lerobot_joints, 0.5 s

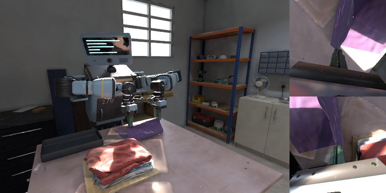R joints 126 21 -97 100 96 -84 -13, 479 -45 988, 7 1 -100, 100 3 7, 2. L joints 129 39 -104 110 96 -82 -19, 474 165 978, 6 1 -100, -100 -2 -6, 2. Torso joints 425. Base. Camera 1205 -397 1330, -83 52 -22, 53 85 -2
{"right_j1.pos": 125.7, "right_j2.pos": 20.7, "right_j3.pos": -97.2, "right_j4.pos": 100.2, "right_j5.pos": 96.0, "right_j6.pos": -83.8, "right_j7.pos": -13.0, "right_grip.pos": 2, "left_j1.pos": 129.4, "left_j2.pos": 38.9, "left_j3.pos": -103.5, "left_j4.pos": 110.4, "left_j5.pos": 96.0, "left_j6.pos": -81.6, "left_j7.pos": -18.9, "left_grip.pos": 2, "t1.pos": 425.3, "forward.pos": 0.0, "left.pos": 0.0, "turn_left.pos": 0.0}

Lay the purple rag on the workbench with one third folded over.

{"right_j1.pos": 127.2, "right_j2.pos": 22.3, "right_j3.pos": -102.3, "right_j4.pos": 116.3, "right_j5.pos": 82.9, "right_j6.pos": -78.4, "right_j7.pos": 3.1, "right_grip.pos": 4, "left_j1.pos": 130.0, "left_j2.pos": 42.2, "left_j3.pos": -107.9, "left_j4.pos": 126.1, "left_j5.pos": 81.1, "left_j6.pos": -76.5, "left_j7.pos": -4.1, "left_grip.pos": 1, "t1.pos": 423.4, "forward.pos": -0.1, "left.pos": 0.2, "turn_left.pos": 0.0}
